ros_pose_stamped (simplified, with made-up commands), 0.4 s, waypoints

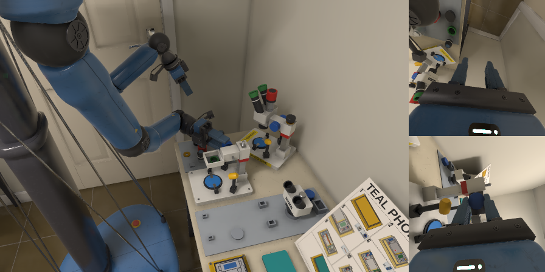R 463 -93 161, 50 -87 0, -3 -2 100, 33. L 427 216 218, 40 0 -92, 1 100 0, 40. Base. Camera 160 -731 801, 26 72 -65, 94 -35 -1
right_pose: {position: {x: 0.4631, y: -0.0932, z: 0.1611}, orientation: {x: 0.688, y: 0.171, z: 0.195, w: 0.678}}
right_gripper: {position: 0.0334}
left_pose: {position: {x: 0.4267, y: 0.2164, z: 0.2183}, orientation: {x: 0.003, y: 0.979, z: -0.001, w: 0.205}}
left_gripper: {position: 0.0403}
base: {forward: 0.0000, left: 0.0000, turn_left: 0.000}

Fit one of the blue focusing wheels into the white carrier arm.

right_pose: {position: {x: 0.4624, y: -0.1074, z: 0.1598}, orientation: {x: 0.688, y: 0.167, z: 0.190, w: 0.680}}
right_gripper: {position: 0.0000}
left_pose: {position: {x: 0.4266, y: 0.2145, z: 0.2189}, orientation: {x: 0.003, y: 0.979, z: 0.000, w: 0.205}}
